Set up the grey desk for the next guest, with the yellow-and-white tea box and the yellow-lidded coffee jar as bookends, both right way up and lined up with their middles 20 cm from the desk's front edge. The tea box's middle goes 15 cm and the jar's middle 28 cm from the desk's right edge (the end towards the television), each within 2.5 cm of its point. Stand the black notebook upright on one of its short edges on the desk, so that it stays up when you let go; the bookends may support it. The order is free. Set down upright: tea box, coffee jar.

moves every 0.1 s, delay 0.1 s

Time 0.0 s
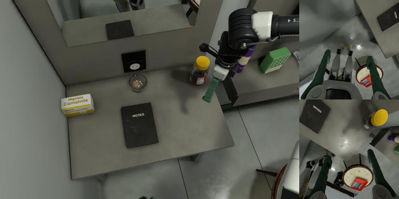C563 R563712373500600500555500584124e624602350 L493681250500600500555500584124e452577195

hold
R500503500 L500503500
R501509500e499510502 L500509500e493515504
R501517500499500499500e500520503 L500516500499500499500e488527506
R501523499e501529503 L500522500e487534507
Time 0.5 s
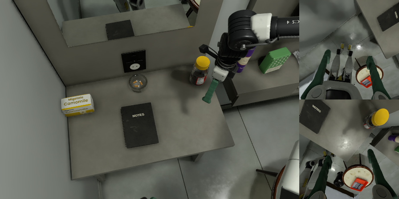C563 R563715373500600500555500584124e624603350 L494684250500600500555500584124e451579196

R499525500e503532503 L499525501e488535508
R497527500e503532503 L497528500e489536509
R494523500e502529502 L494525500e491532507
R497504498e494499502 L493503500
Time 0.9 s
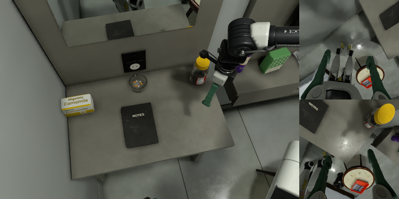C563 R563721373498600500555501584124e625614351 L495690251501600499555500584124e447591198

hold
R498507498 L493504499
hold
hold
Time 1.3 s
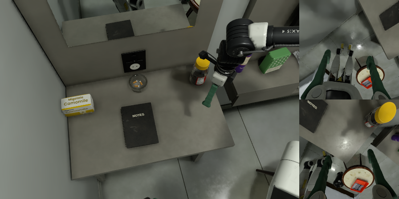C563 R564723373500600499555501584124e624614351 L495691251500600499555501584124e447591199

L495501500e503494498
Le506488496
Le509484495
hold
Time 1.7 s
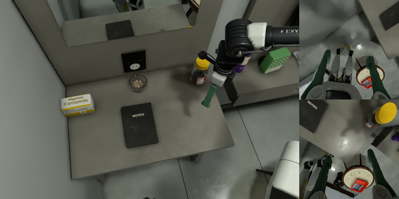C563 R564723373501600499555500584124e624614352 L495691251500600499555501584124e448590199

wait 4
L499491509
L500481519
L504473527
L508470530e532475507
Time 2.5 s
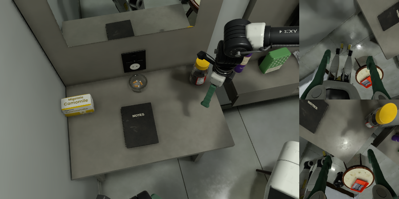C563 R563723373501600499555500584124e624614352 L494687254501600499555500584124e451588200

L508473527e532475505
L505480521
L501490511
hold
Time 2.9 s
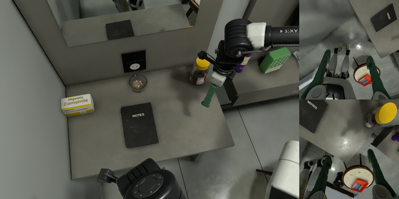C563 R564723373501600499555500584124e624614352 L497676266501600499555501584124e462579203

hold
R501500500
hold
hold
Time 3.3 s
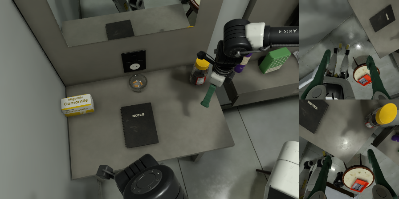C563 R563723373501600499555500584124e624614352 L497675266501600499555500584124e463579203

R500503500 L499503500
R500509499499500499500e499509501 L499509500e497510502
R501517499e499520502 L499517500e494520504
R501523500e501528502 L500523500499500499500e492526505
